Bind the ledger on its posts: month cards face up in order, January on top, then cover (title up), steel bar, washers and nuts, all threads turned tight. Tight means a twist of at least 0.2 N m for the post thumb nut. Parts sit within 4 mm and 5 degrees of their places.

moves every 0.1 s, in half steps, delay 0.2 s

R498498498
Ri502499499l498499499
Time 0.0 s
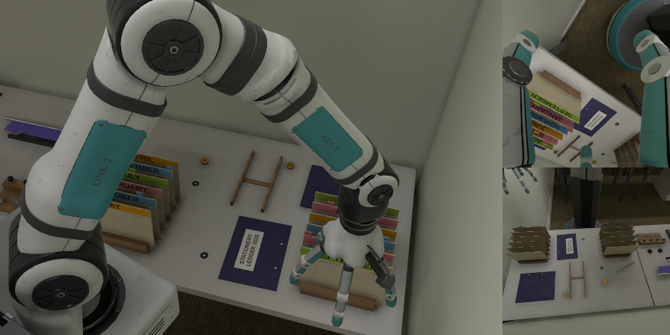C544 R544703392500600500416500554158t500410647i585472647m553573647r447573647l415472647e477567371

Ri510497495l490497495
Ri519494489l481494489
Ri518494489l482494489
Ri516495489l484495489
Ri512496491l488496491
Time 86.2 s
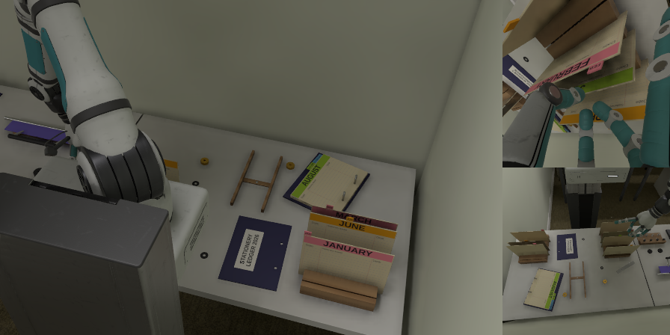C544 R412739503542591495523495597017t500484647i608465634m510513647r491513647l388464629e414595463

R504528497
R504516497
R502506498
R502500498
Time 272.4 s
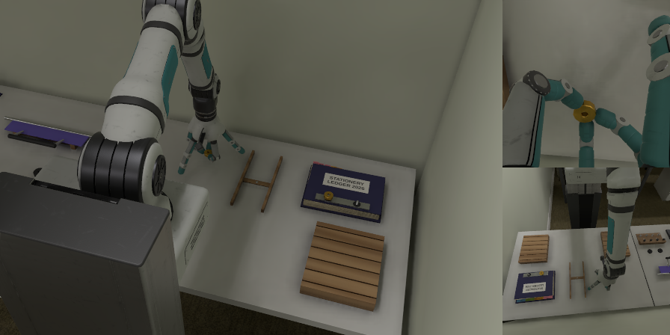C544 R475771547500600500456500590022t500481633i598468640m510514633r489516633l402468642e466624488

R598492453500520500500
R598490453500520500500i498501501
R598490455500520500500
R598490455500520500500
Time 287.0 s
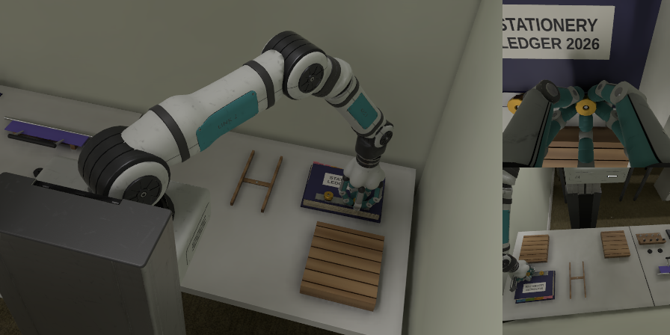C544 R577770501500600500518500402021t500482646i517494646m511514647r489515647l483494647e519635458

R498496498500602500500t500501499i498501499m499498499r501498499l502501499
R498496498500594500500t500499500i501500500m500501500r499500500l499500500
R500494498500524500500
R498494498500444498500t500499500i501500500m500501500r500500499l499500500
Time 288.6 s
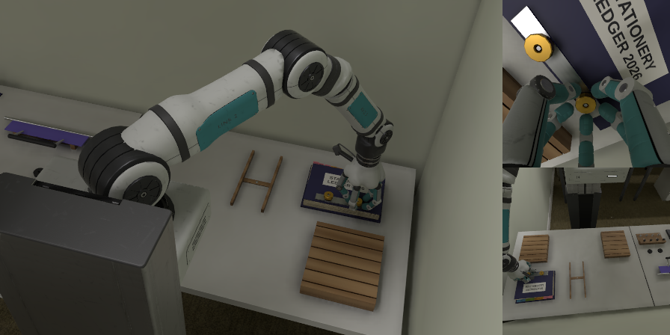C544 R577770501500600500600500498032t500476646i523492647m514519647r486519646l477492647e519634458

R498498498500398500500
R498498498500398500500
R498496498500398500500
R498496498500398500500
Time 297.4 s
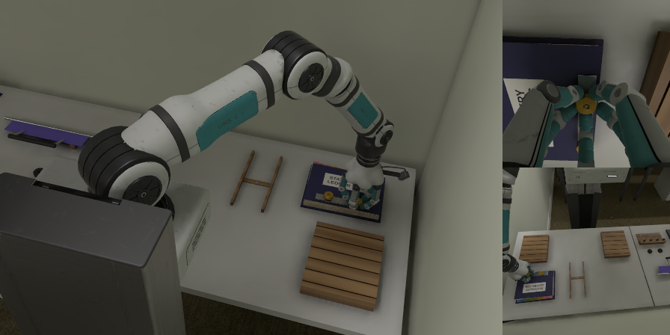C544 R577770501500600500408500461024t500481647i518495648m512517647r488516647l482494648e519635458

R498498498500552500500t500509496i487504493m492489493r509489493l512504493
R500496500500586500500
R500496500500600500500
R498496500500602498500l512502494
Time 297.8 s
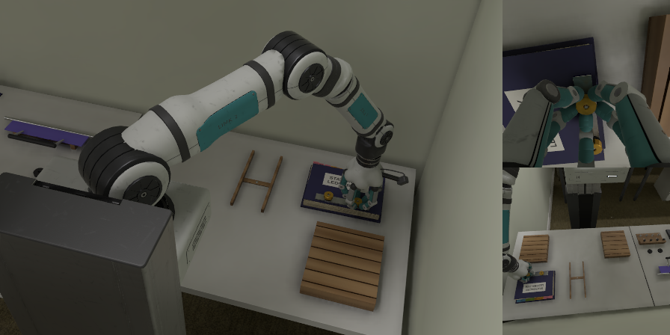C544 R577770501499600500400499496021t500482646i517494647m511515646r489515647l482495646e519635458

R498496500500602498500m491491494
R500496500502602500500
R500496498502602500500
R500496500500602500500
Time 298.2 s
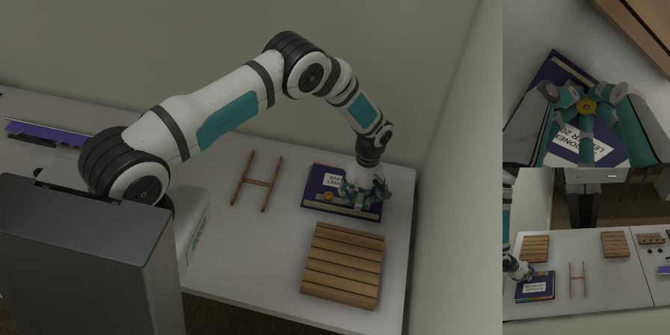C544 R577770501500600500426500567021t500482646i517494647m512515646r489515647l483495646e519635458

R500496500500602500500
R500496500500602500500
R500496500500602500500
R500496500500602500500i488506493m490492494r507489494l512502494
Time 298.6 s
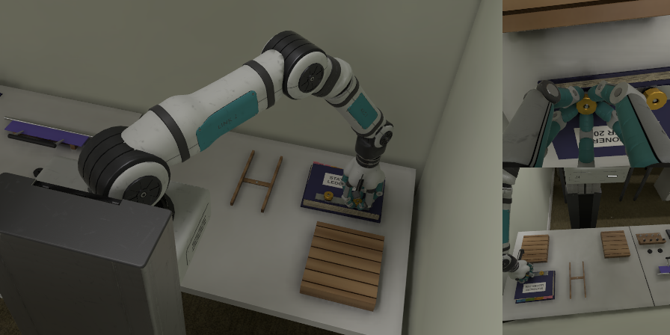C544 R577770501500600500494500600021t500482646i517494647m511515646r489515647l483495646e519635458

R500496500500602500500
R500496500500602500500
R500496498500602500500
R500496498500602500500
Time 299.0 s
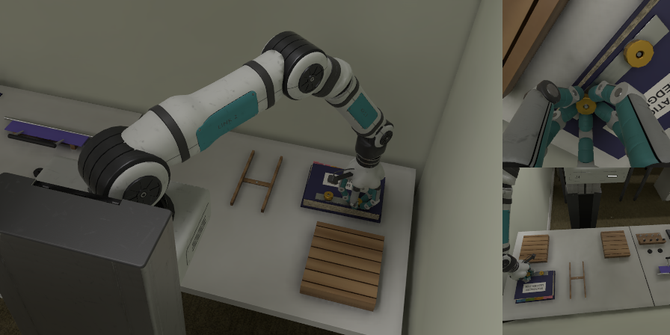C544 R576770501499600500565501576021t500482647i517495647m510515646r488514647l483494646e519635458

R500496498500602498500
R500496498500602498500
R500496498502602500500
R500496498502602500500
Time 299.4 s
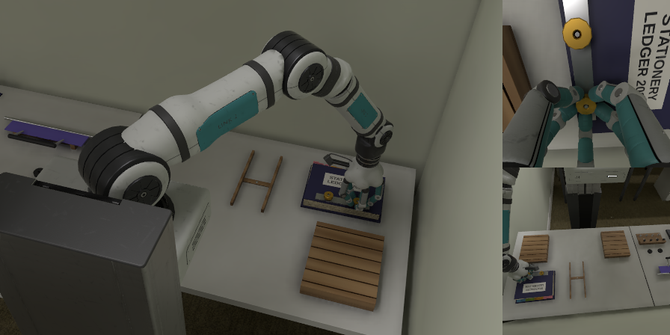C544 R576770501500600500600500508021t500482647i517495647m510515646r488514647l483494646e519635458

R500496498500602500500t500509495i488504493m492491494r509491494
R500496498500602500500
R500496498500602500500
R500496498500602500500
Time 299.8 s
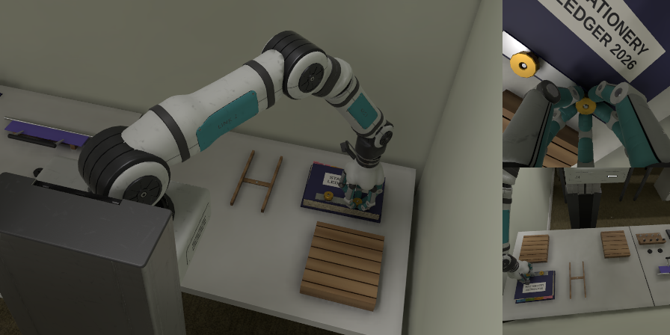C544 R577770501500600500577500436021t500482646i517494647m510515646r489514647l483494646e519635458

R500496498500602500500
R498496498500602500500
R498496498500602500500i489504494l512503494
R498496498500602500500t500504498i495502497m496496497r504495497l506501497
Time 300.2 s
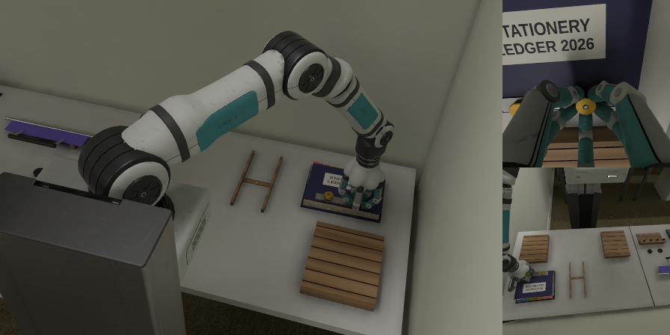C544 R577770501500600500510500401021t500482646i517494646m510515646r489515647l482494647e519635458

R498496498500602500500t500499500i499500500m499500500r500499500l500499500
R498494498500570500500i501500500m500501500r499500500
R498494500500490500500t500499500m500501500r498499500l500499500
R498496500500424498500i501500499r498499499l500500499
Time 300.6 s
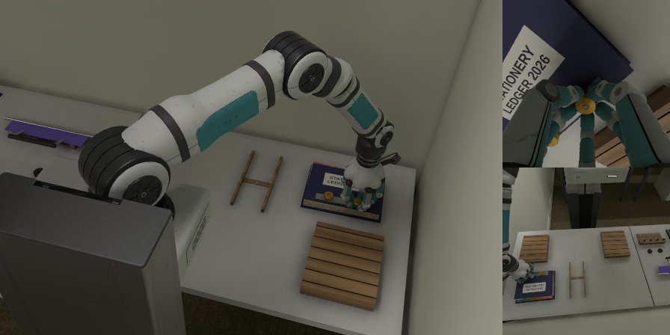C544 R577770501499600500445500416024t500480647i518493647m511516647r490517648l480494647e519635458

R498496500500402498500t500499499i501500499m501501499r499501499l499500499
R498496498500398500500t500497499i504498499m503503499r498503499l496499499
R500498498500398500500t500497500i503499500l496499500
R500498498500398500500i503499500m502502500l497499500
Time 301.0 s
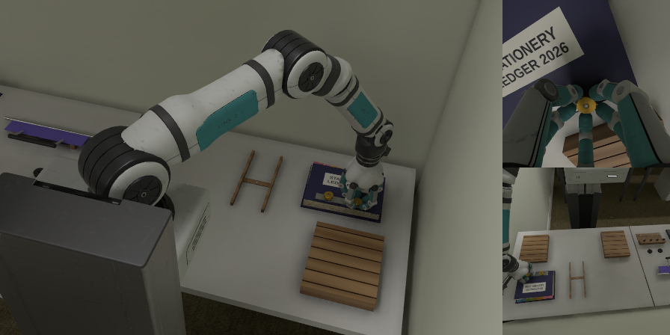C544 R577770501500600500508500400027t500479646i519494646m512517646r487517647l480493646e519635458

R498498498500398500500
R498498498500398500500
R498498498500398500500t500499500i501500501
R498498498500398500500r501500500
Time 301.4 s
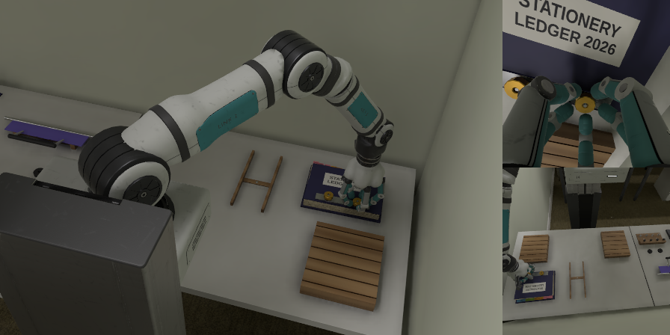C544 R577770501500600500576500435032t500477646i522493646m514519646r485519647l477492646e519635458

R498498498500398500500
R498496498500398500500
R498496498500398500500
R498498498500400500500
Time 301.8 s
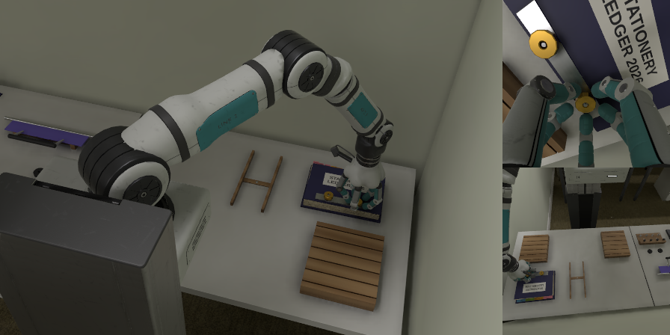C544 R577770501500600500600500506032t500476646i523493647m514519646r486519647l477492646e519634458

R498498498500400500500
R498498498500398500500
R500498500500398500500
R498498500500398500500
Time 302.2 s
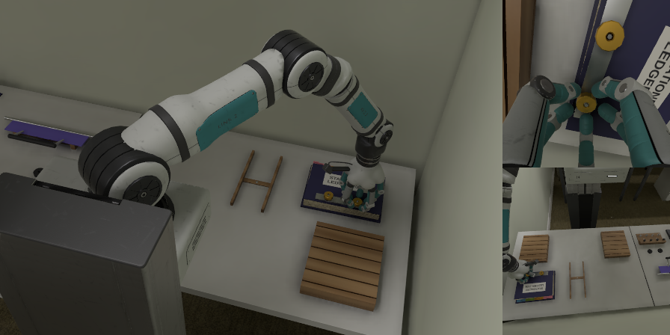C544 R577770501500600500567500574032t500476646i523493647m514519646r486519647l477492646e519634458

R498498498500398500500
R498498498500398500500
R498498498500398500500
R498496498500398500500
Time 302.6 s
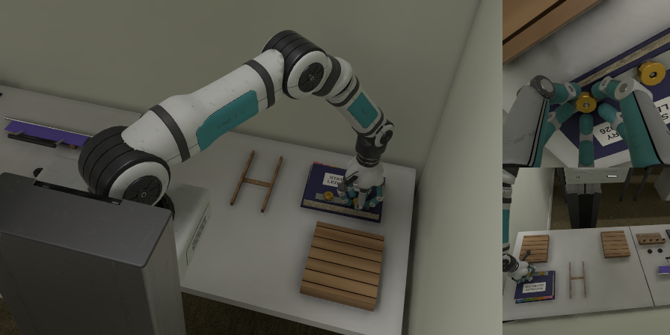C544 R577770501500600500496500600032t500476646i523493647m514519646r486519647l477492646e519635458

R498496498500398500500
R498498498502398500500
R498498498502398500500
R500500498500398498500
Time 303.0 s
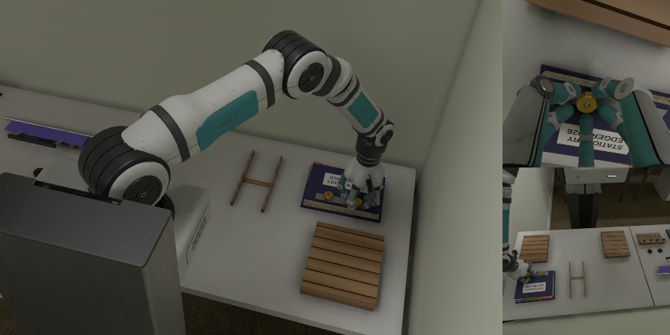C544 R577770501499600500427499568032t500476646i523493647m514519646r486519647l477492646e519635458

R500500500500398498500i498500500r501499500
R498500500500398500500t500504501i495502500m498498501r503496500l503501501
R498498498500398500500i494502500m498497501l504502501
R498498498500418500500t500505500i494502499m498496500r503495500l504502500
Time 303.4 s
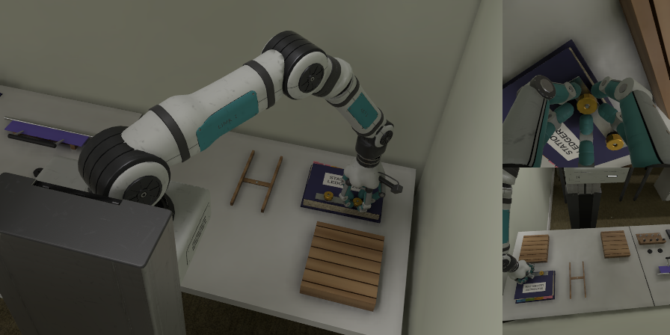C544 R577770501500600500400500497031t500476647i521493647m514519646r487518647l477492647e519635458

R498498498500460500500t500506499i498500499m497495499r501499499l506502499
R498498500502490500500t500506500m497495500l506502500
Rt500501499i496499498m499499499r502498498l502501499
R498498498500500500500t500504498i492501497m496495497r505493497l505502497
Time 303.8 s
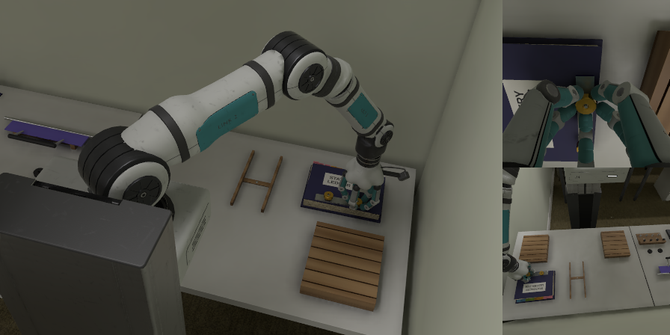C544 R577770501500600500408500461023t500482647i520495647m512516647r488516647l481494647e519635458

R498500498500520500500t500507495i488504495m493490493r508489494l510503494
R498498498500560500500t500507497i491503496m494492495r507491496l509503495
R498498498500590500500t500506497i492504496r505492496
R498498500500600500500t500507496i491505495m493492495r506490495l509503495
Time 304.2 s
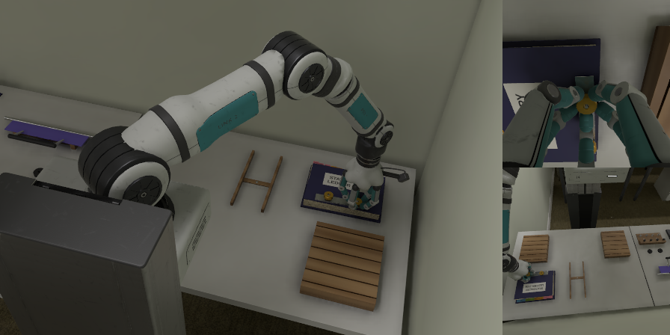C544 R577770501500600500402500481021t500482647i517494647m511515646r489515647l482494647e519635458

R498498500500602500500t500508496i489506494m492490494r507489494l511503494
R498498500500602500500t500509495i489507493m492490493r507488493
R498498498500602500500
R498498498500602500500
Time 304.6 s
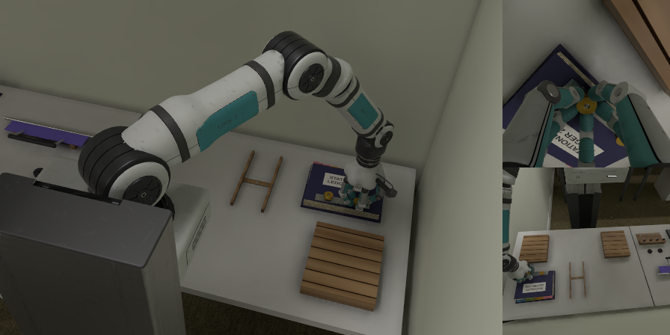C544 R577770501500600500416500554021t500482647i517494647m511515646r489515647l483494646e519635458

R500496500500602500500i489507494
R500496500500602500500
R500498500500602500500
R500496500500602500500
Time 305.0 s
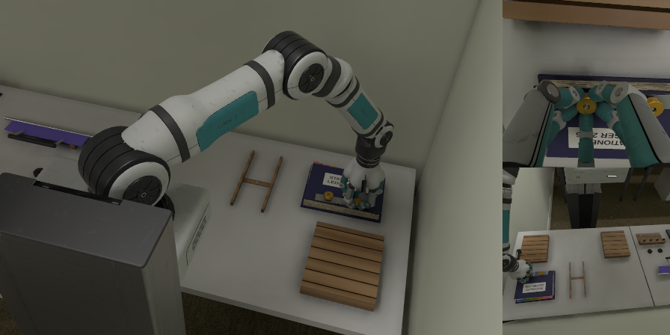C544 R577770501500600500478500598021t500482646i517494647m511515646r489515647l483494646e519635458

R500496500500602500500
R500496500500602500500
R500496500500602500500r506489494l511504494
R500496500500602500500
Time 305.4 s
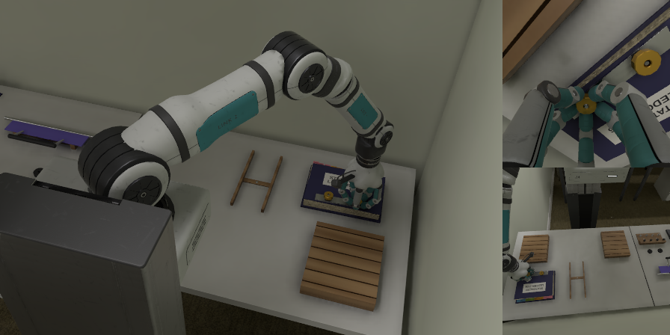C544 R576770501500600500553500585021t500482646i517494647m511515646r489514647l483494646e519635458

R500496500500602500500
R500496500500602500500
R500496500500602500500i489508494
R500496498500602498500
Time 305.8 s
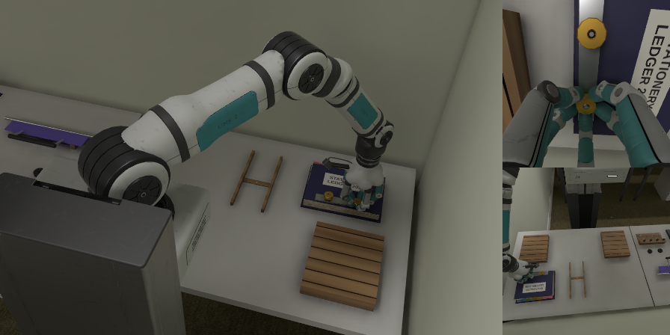C544 R576770501499600500597501524021t500482646i517495647m511515646r489514647l482494646e519635458

R500496498500602498500
R500496498500602500500
R500496498502602500500
R500496498502602500500
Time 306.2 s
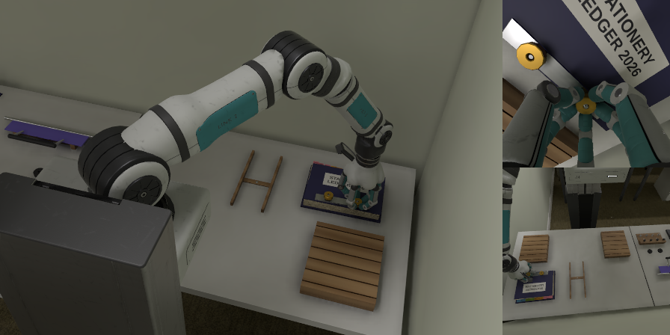C544 R576770501500600500586500449021t500482646i517495647m511515646r488514647l482494646e519635458

R500496498500602500500
R500496498500602500500
R498496498500602500500
R498496498500602500500t500507496i491506494m494491495r506491495l510504495
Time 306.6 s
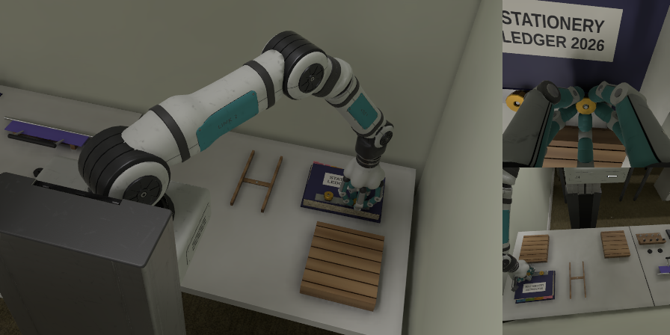C544 R577770501500600500526500403021t500482646i517495647m510515646r488514647l482494647e519635458

R498496498500602500500t500503499i496503498m498496498r503496498l504502498
R498496498500602500500t500499500i500499500m501500500r499500500l499500500
R498496498500556500500i501500500m500501500r499500500
R498496500500474500500m500501500
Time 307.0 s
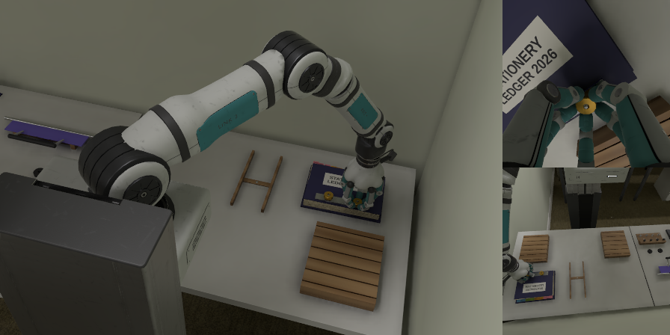C544 R577770501500600500451500413023t500481647i517494647m511515646r490517647l481494647e519635458

R498496500500418500500t500500499i501501499r497498499l500499499
R498496498500400500500t500498499i502499499m502502499r497500499l498499499
R498496498500398500500t500495500i504498500m503503499r497503499l496499500
R498498498502398500500t500496500l497499500
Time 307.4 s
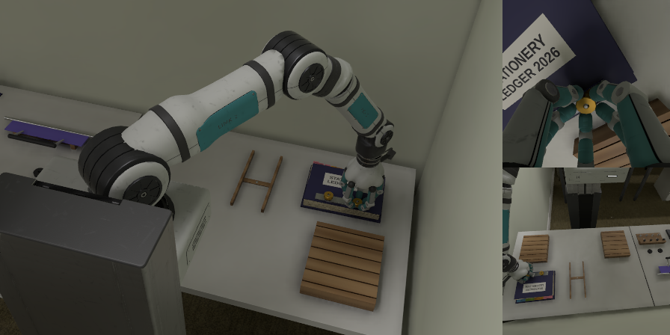C544 R577770501500600500492500400025t500480646i519495646m511517646r486516647l480493646e519635458

R498498498502398500500i503499500m501501500r499503500
R498498498500398500500m500500501
R498498498500398498500m500500501r501500500
R498498498500398500500r501500500
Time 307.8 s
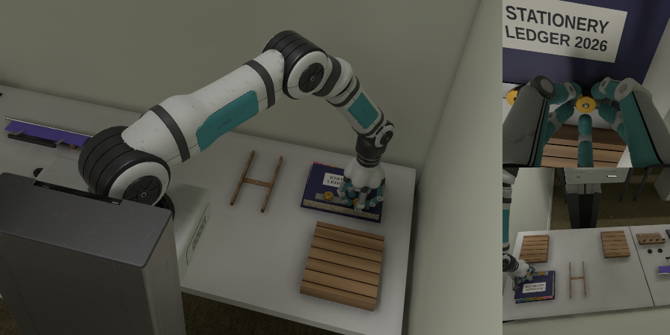C544 R577770501500600500564500423032t500476646i522493646m514519646r485519647l477492646e519635458

R498496498500398500500
R500498498500398500500
R500498498500398500500
R498498498500398500500
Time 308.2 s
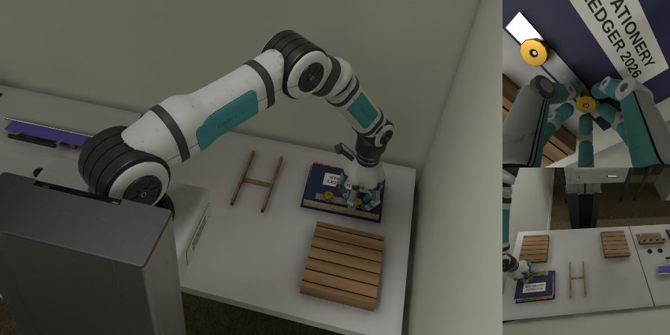C544 R577770501500600500600500491032t500476646i523493646m514519647r485519647l477492646e519635458

R498498500500398500500
R498498500500398500500
R498498498502398500500
R498496498502398500500
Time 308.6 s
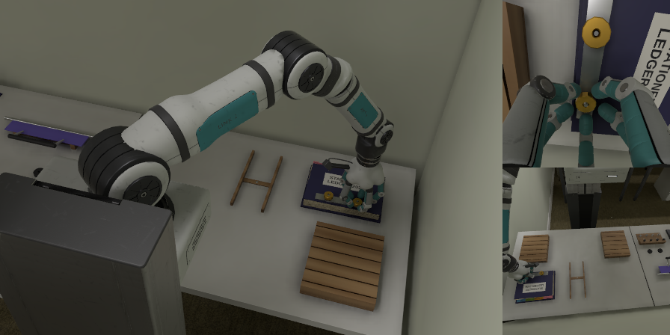C544 R577770501500600500577500563032t500476646i523493646m514519647r485520647l477492646e519635458

R498496498500400500500
R498498498500398498500
R498498498500398498500
R498498498500398500500
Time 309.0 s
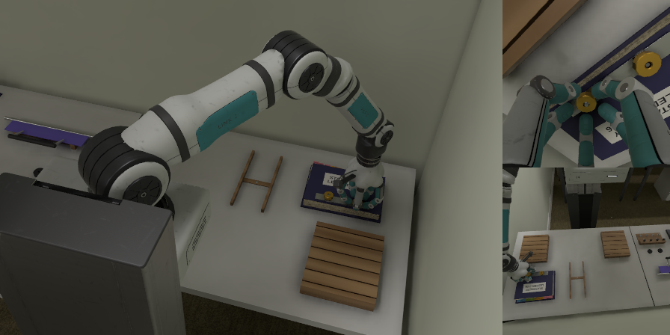C544 R577770501500600500511500599032t500476646i523493646m514519647r485520647l477492646e519635458

R500498500500398500500
R500498498500398500500
R498496498500398500500
R498498498500400500500
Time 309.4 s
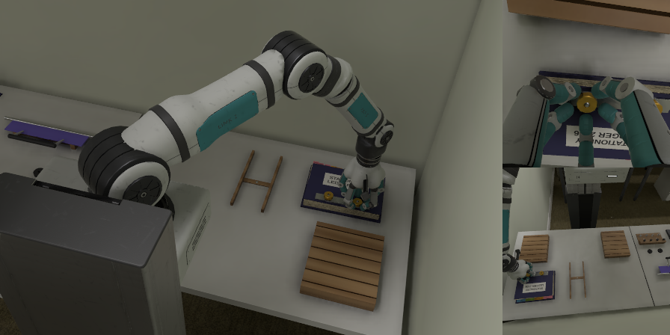C544 R577770501500600500438500579032t500476646i523493646m514519647r485520647l477492646e519635458

R498500498500398500500
R498500498502398500500i499500500m499499500r501499500l501501500
R498498500502398498500t500504500i496501500m497496500r503496500l504502500
R498498498500398498500
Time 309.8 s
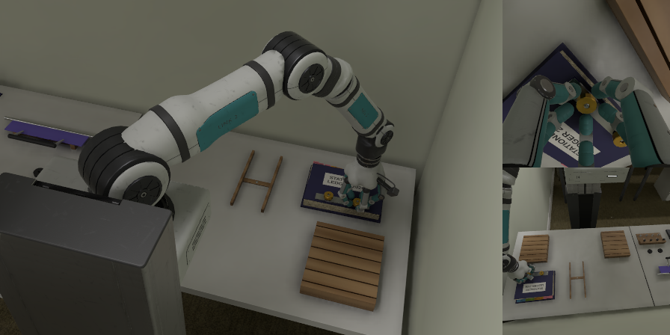C544 R577770501499600500401499513032t500476646i523493646m514519647r486519647l477492646e519635458

R498498498500426500500t500504500i496501500m497496500r503496500l505501500
R498498498500468500500t500504500i496501500m497495500r503496500l505501500
Rt500504500i496501500m500499499r501499499l505501500
Rt500500499i499500499m499497499r502498499l501501499
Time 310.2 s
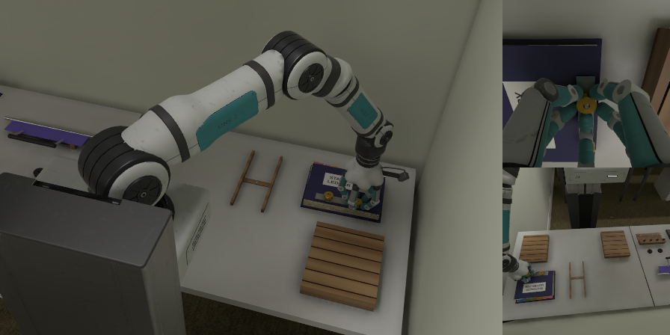C544 R577770501500600500408500461024t500480646i519494647m511516647r488516647l481494647e519635458

Rt500503498i494502497m496493496r505495497l506502497
Rt500506496i490503494m493489494r508490494l510504494
R500498498500510500500t500508496i488504493m492488493r509489493l512504493
R500498498500546500500l512505493
R500496500500584500500i489504494
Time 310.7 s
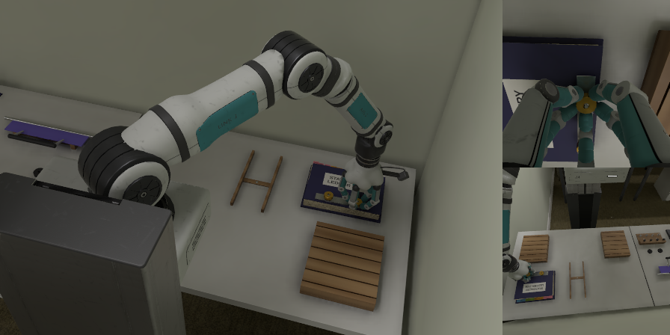C544 R576770501500600500407500464021t500481646i518494646m510515647r489515647l483494646e519635458

R500496498500600500500r507489493
R500496498500602500500l511503494
R500496498500602500500m491490493
R500496498500602498500
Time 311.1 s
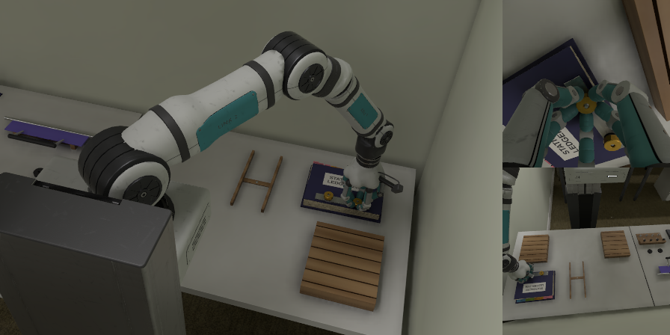C544 R577770501499600500405499532021t500482646i518494646m511515647r489515647l483495646e519635458

R500496498500602498500
R498496498500602500500
R500496498500602500500
R500496498500602500500
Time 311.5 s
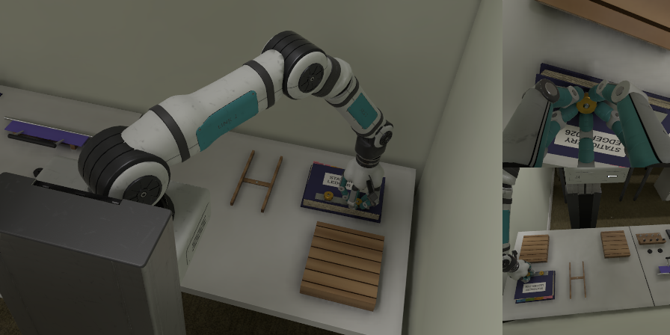C544 R577770501500600500455500589021t500482646i518494646m511515647r489515647l483494646e519635458

R498496498500602500500
R498496498500602500500
R498496498500602500500
R498496498500602500500
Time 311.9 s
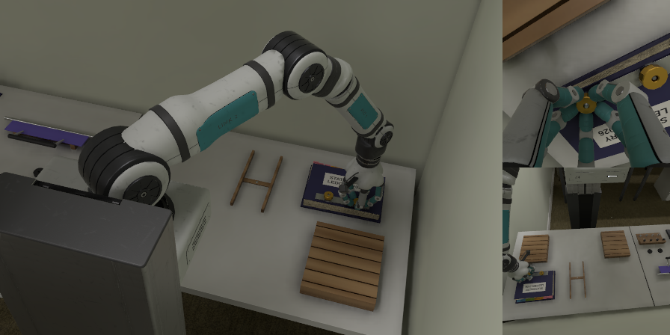C544 R577770501500600500530500595021t500482646i518494646m511515647r489515646l483494646e519635458

R498496498500602500500
R498496498500602500500i489505494r506489494
R498496500500602500500
R498496500500602500500m490491493l512502494
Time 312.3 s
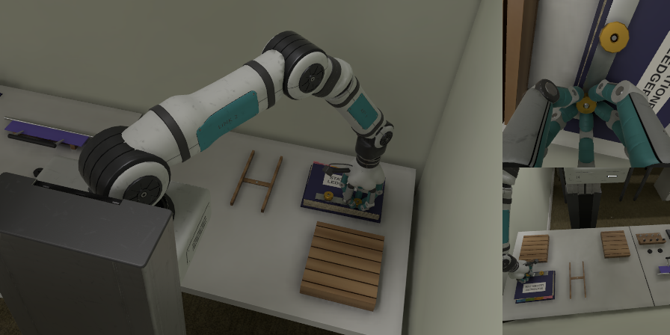C544 R577771501500600500588500547021t500481646i518494646m511514647r489515646l483495646e519635458

R498496500500602500500
R498496500500602500500
R498496500500602500500
R500496500500602500500
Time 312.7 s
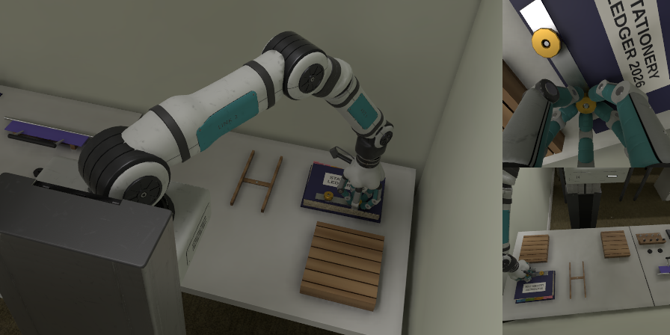C544 R577771501500600500596500472021t500481646i518494646m510515647r489514647l483494646e519635458

R500496498500604500500
R498496500500604500500
R498496500500602500500
R500496500500602498500
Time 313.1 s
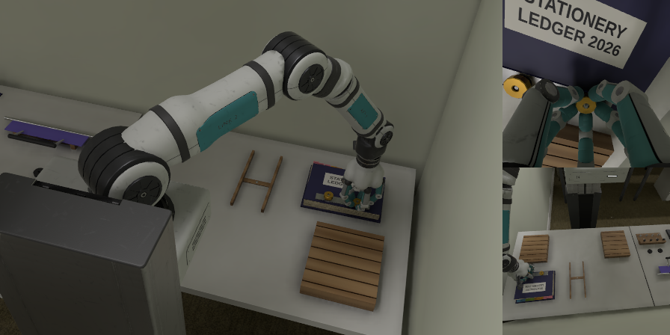C544 R577771501499600500549500413021t500481646i518494646m510515647r489514647l483494646e519635458

R500496500500602498500
R500496500502602500500t500504498i495502497m495496497r503494497l506501497
R500496500502602500500t500499500i500500501m500499500r500499500l501500500
R500494500500578500500i501500500m500501500r499500500l500499500
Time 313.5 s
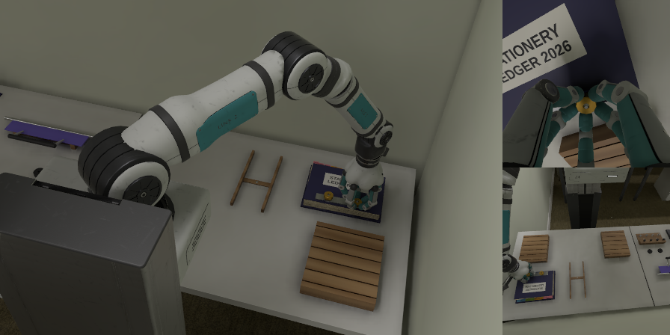C544 R576771501500600500474500403021t500481646i518494646m511515647r489515647l483495646e519635458

R498494498500500500500t500499500r499500500l500498500
R498496498500430500500t500499500i501500499m499501499r499500499l500498499
R498496498500402498500t500498500i502500500m499501499r499500499l499499499
R498496498500398498500t500497500i503499500m501502499r499502499l497499499
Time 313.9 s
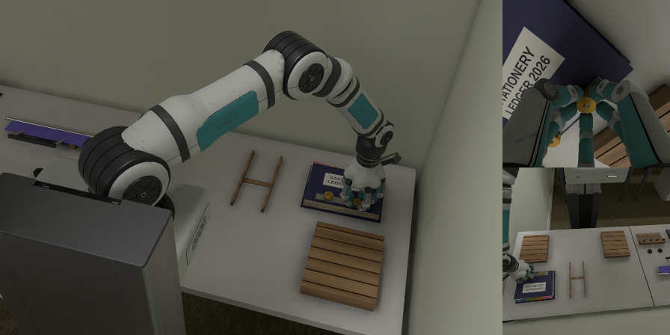C544 R577770501499600500468500405025t500480646i519494646m512516647r487516647l481493647e519635458

R498496498500398500500t500498500m502502500
R498498498500398500500
R498500498500398500500m502502500r499502500
R498498498500398500500t500499500i501500500
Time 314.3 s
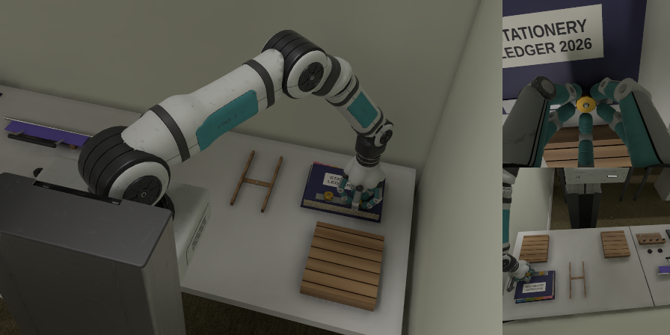C544 R577770501500600500543500410029t500477646i521493646m513518647r486518646l478493646e519634458

R498498498500398500500
R500498498500398500500
R500498498500398500500
R498496498500400500500l499500500
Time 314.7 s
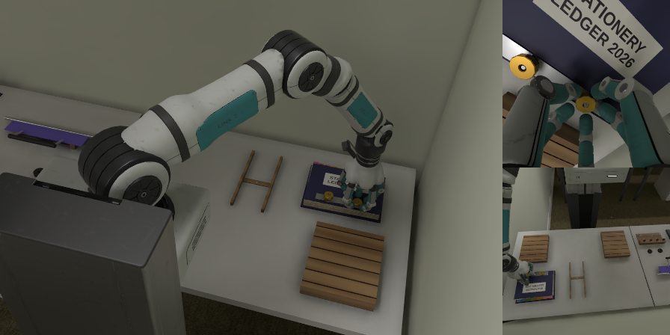C544 R577770501500600500594500466032t500477646i522493646m514519646r486519646l478493646e519635458

R498496498500400500500
R498498498500398500500
R498498498500398500500
R498498498500398500500
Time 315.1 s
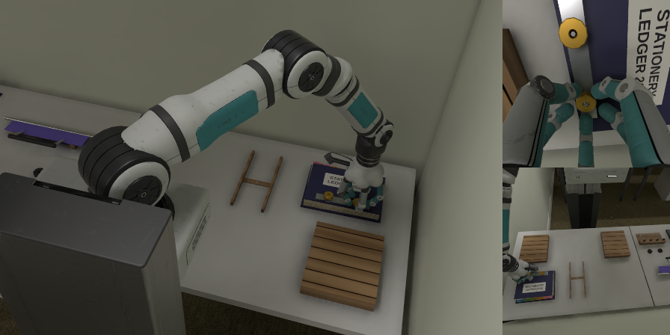C544 R577770501500600500591500541032t500477646i522493646m514520646r486519646l477492646e519635458

R498498500500398500500
R498498500500398500500
R498498498500398500500
R498498498500398500500
